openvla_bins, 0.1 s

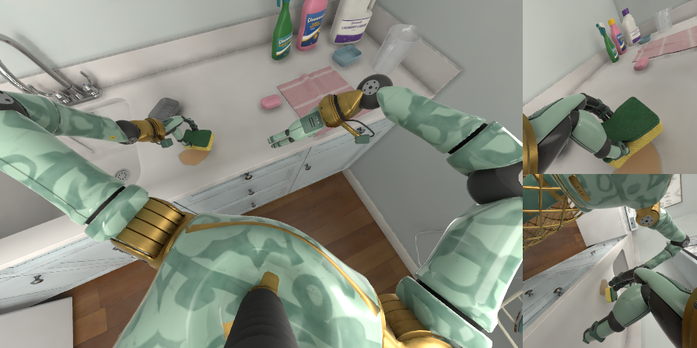R 71 -94 455, -24 1 97, -90 37 -22, 76, tips 13 -5 104, 18 84 105, 3 84 105. L -234 -127 588, 32 34 88, -17 94 -30, 47, tips 12 -10 105, 18 -69 105, 4 -69 106. Camera 563, 0 -39 -92

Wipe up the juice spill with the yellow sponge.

128 128 128 128 128 128 243 128 128 128 128 128 128 128 128 128 128 128 128 128 128 128 100 128 128 128 128 128 128 128 128 128
